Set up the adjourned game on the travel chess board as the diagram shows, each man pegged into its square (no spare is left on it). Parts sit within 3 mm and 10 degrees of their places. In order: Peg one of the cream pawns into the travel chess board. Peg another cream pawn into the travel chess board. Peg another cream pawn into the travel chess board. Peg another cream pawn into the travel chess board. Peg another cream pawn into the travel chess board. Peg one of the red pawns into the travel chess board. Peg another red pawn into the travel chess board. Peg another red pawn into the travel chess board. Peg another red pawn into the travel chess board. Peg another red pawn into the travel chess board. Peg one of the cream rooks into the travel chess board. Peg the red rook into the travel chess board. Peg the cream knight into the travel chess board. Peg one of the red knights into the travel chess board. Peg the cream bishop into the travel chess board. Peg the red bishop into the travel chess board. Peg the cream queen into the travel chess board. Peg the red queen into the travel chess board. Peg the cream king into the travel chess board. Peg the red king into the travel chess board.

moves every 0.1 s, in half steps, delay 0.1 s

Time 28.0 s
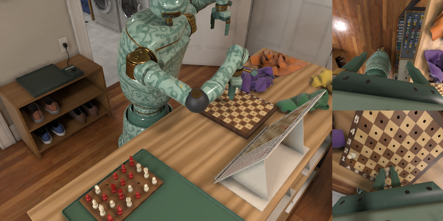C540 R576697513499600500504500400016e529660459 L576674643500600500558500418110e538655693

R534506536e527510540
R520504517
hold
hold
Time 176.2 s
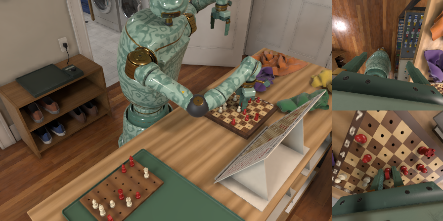C540 R588707504500600500511500401024e531671465 L576674643500600500558500418110e538655693

R500466500e504478499
R500454500e506470497
R494454497
R474462479
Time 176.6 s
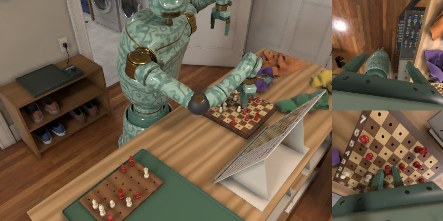C540 R588701504500600500511500401024e532667464 L576674643500600500558500418110e538655693

R453472460
R430482443500502500500
R418488433
R412492429
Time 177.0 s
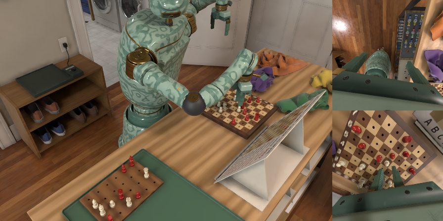C540 R579695496501600500510500401024e524661454 L576674643500600500558500418110e538655693

R410492428502500502500
R410492428502502502500
R410492426
R410494428
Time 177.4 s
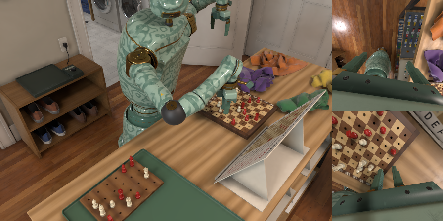C540 R561693480501600500509500400024e505659439 L576674643500600500558500418110e538655693

R412494429e391496468
R412494429e390498478
R412496427500502502500e385494486
R410496426e384490496
